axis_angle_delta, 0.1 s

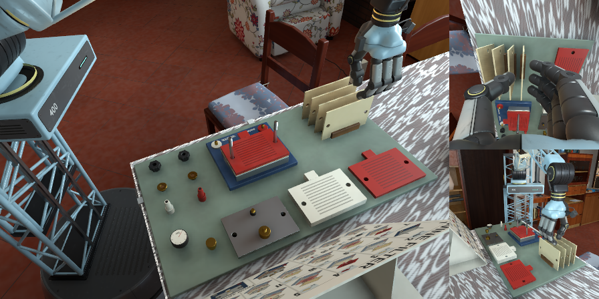R 948 109 179, 0 0 -100, 41 -91 0, 27, tips 0 -31 177, 30 19 178, 0 20 179, -30 19 179. Base. Camera 630 -607 709, -9 68 -73, 100 3 -9

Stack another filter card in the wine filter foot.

position: -0.1 0.1 0.1; rotation: 0.02 -1.00 0.06 0.3; gripper: 1.7; thumb: 0.0 0.6 -0.1; index: 0.0 -0.1 0.0; middle: 0.0 -0.2 -0.1; ring: 0.0 -0.2 -0.1
base: 0.0 0.0 0.0
